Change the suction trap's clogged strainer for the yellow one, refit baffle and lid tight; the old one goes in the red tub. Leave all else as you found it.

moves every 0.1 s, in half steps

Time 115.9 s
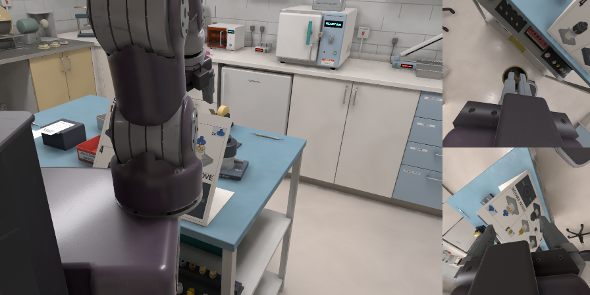C526 R484576447503594534433527431094e482477374 L376610437497592538600500509011e382489396

B535566456
B534565458
B532562459
B531560461
B529556463
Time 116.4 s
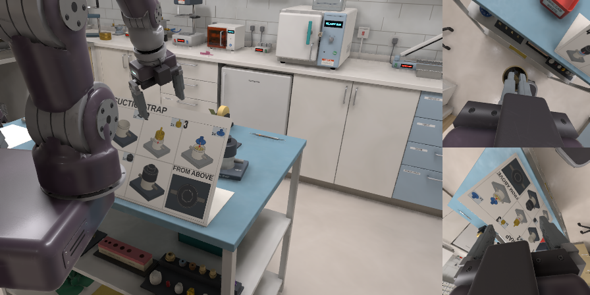C526 R465576455508594533423527442094e452477383 L357610461503592538600500494011e357489419

B528553466
B525549468
B523544471
B520540474
B518535477
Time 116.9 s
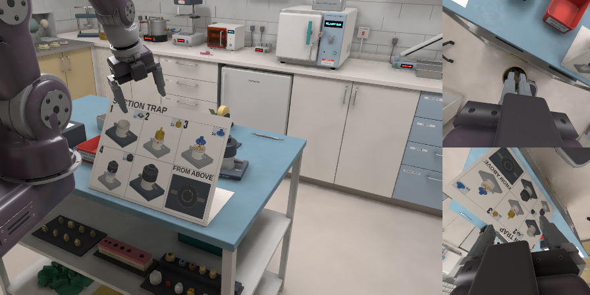C526 R453576462511594532417527450094e431477392 L346610479507592538599500483011e341489439

B515530480
B512524484
B509518488
B506512492
B503507496
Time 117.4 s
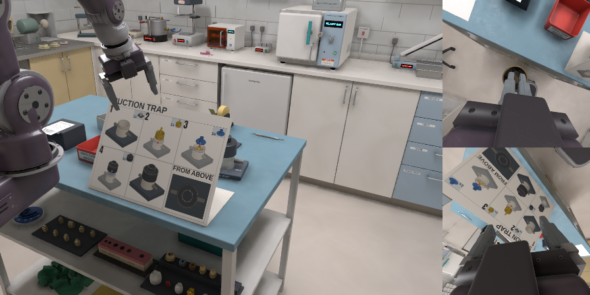C526 R448576465513594531415527454094e422477397 L342610488508592537598500479011e334489449

hold
hold
hold
hold
hold
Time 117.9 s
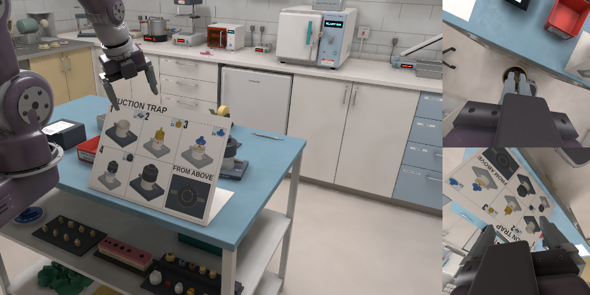C526 R448576465513594531415527455094e421477398 L342610488508592538598500479011e333489450

hold
hold
hold
L524500520503506499500
L548504542503512499500
L568508560503516499500
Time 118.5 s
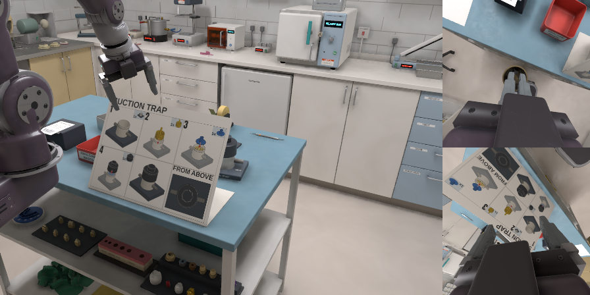C526 R448576465513594531415527455094e421477398 L347611492510592538597500475011e336491452

L575508568504518497500
L579510572504516497500
L580512571504514497500
L578514570504514497500
L578514570505514498500
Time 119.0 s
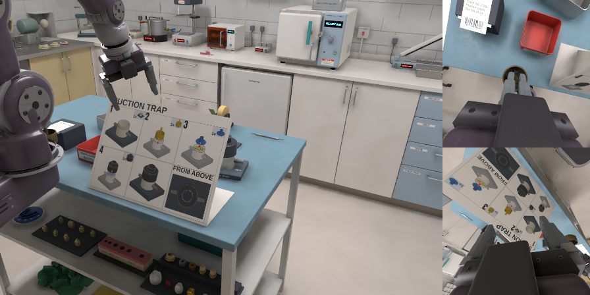C526 R448576465513594531415527455094e421477398 L367614510516591538592500462011e346499460

L578516570504512500500
L578520570503510499500
Re500498500 L578520570503508499500e536562526
L574520565503508499500
L562516554501506498500
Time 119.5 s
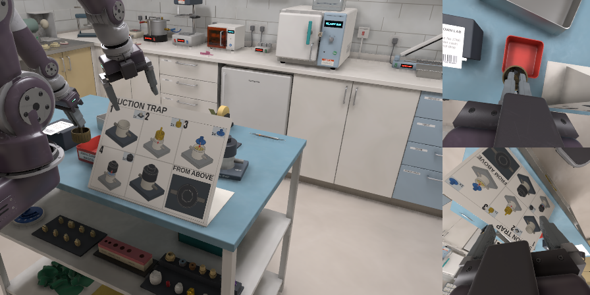C526 R448576465513594531415527455094e421477398 L387620528519591537589500454011e355513468

L546512541501504498500
L525506521
L508500507
hold
hold
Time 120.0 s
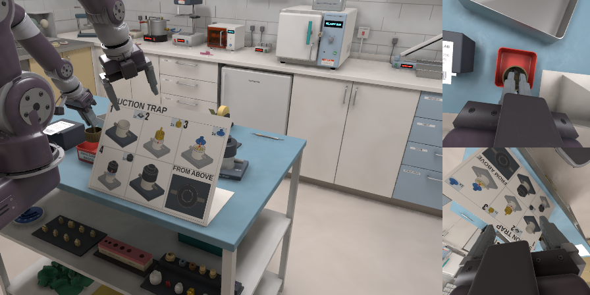C526 R448576465513594531415527455094e421477398 L394622534520591537588500452011e358519471

hold
hold
hold
L496498500
hold
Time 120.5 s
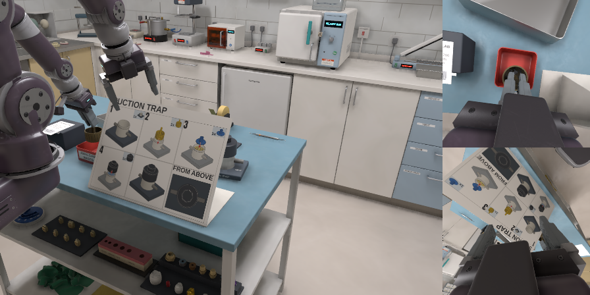C526 R448576465513594531415527455094e421477398 L393622534520591537588500452011e358519471

hold
hold
L509516512
L519538524501502498500
L517560523
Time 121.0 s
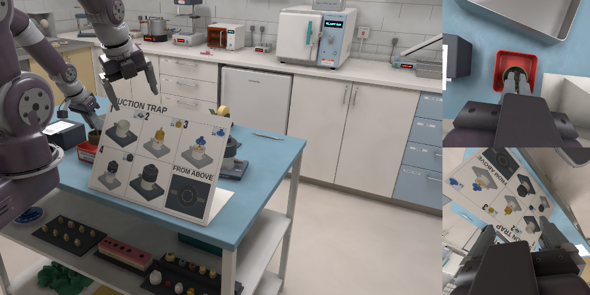C526 R448576465513594531415527455094e421477398 L396628537521591537587500451011e359524473

L507568513
L501560503
L498544499
L499530497
L499522497
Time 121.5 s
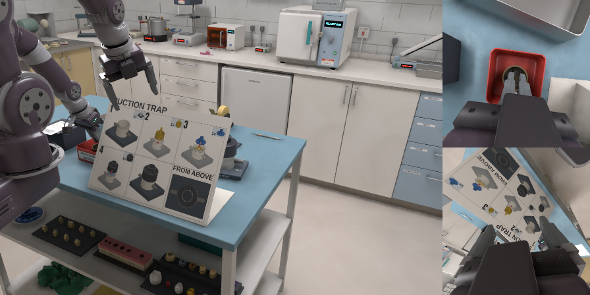C526 R448576465513594531415527455094e421477398 L396640538521590537587499451011e361536476

hold
L499502497
hold
hold
L499502497500500500529
hold
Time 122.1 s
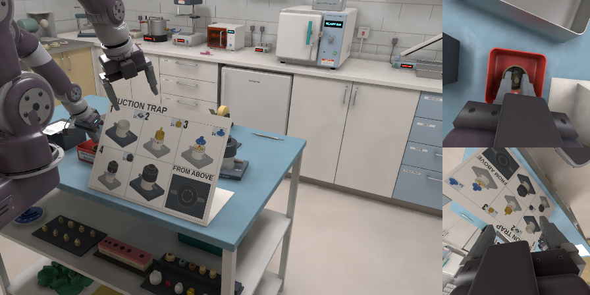C526 R448576465513594531415527455094e421477398 L396641538521590537587500451022e361537476

hold
L498498499
L496484498
L496460498
L497434494
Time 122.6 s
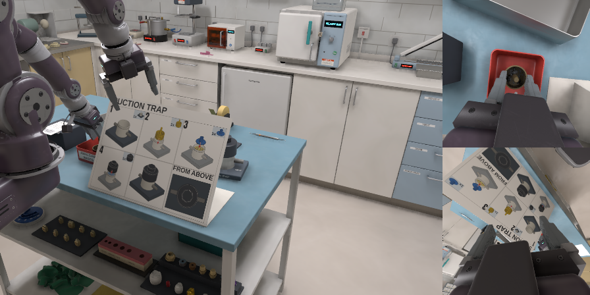C526 R448576465513594531415527455094e421477398 L396637538521590538587500451040e361534476

L492416486
L483412473499498502500
L469418456
L457432440497498501500
L452442433
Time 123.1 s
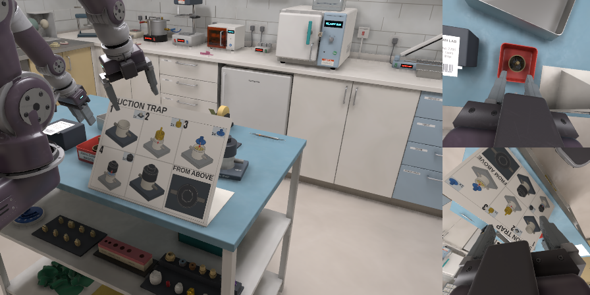C526 R448576465513594531415526454094e421477398 L389617528521590538588500453040e356513468

L450448429497498501500
L449448427496498503500
L452452433496498503500
L460460444
L473474462497498501500
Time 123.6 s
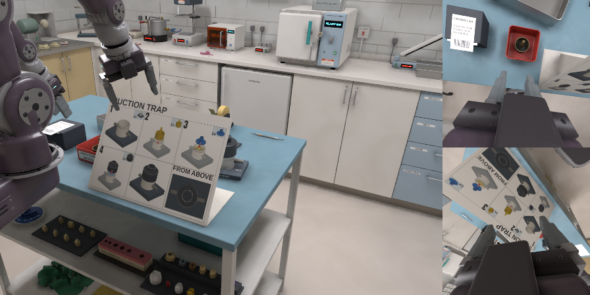C526 R448576465513594531415526455094e421477398 L378605512519591537589500454040e348497456

L485488481
hold
hold
hold
hold
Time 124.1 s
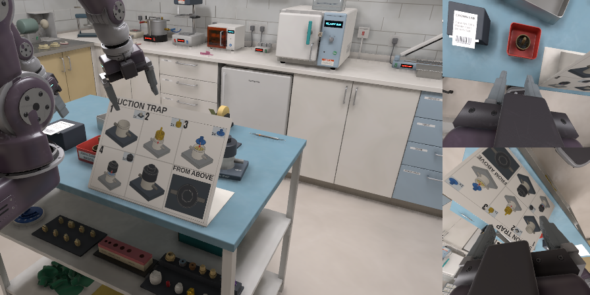C526 R448576465513594531415527455094e421477398 L377604511519591536589500454040e347495454

hold
hold
hold
hold
hold
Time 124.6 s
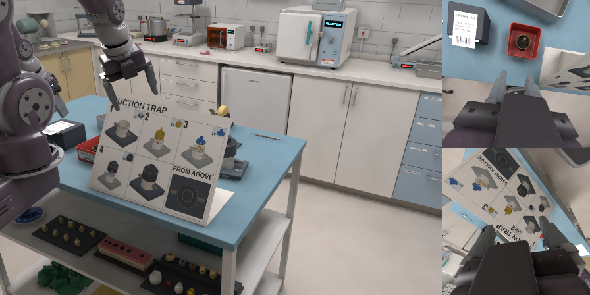C526 R448576465513594531415527455094e421477398 L377604511519591536589500454040e347495454

hold
hold
hold
hold
hold
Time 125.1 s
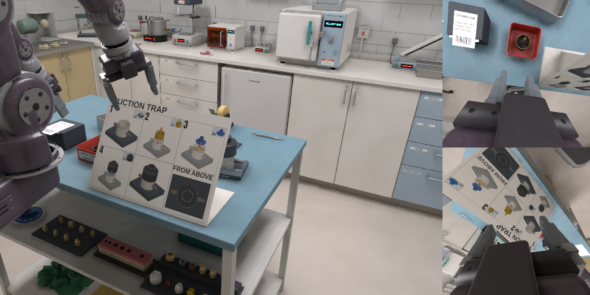C526 R448576465513594531415527455094e421477398 L377604511519591536589500454040e347495454

done
